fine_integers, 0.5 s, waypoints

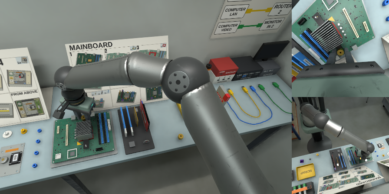R 555 372 51, 0 0 -100, 48 88 0, 27. Base. Camera 135 258 668, 60 -20 -78, -24 -97 6
55511,37202,5122,-7708,-30450,35,2718,0,0,0

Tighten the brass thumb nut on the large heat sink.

55540,37174,5112,8435,-30273,53,2718,-43,3,0
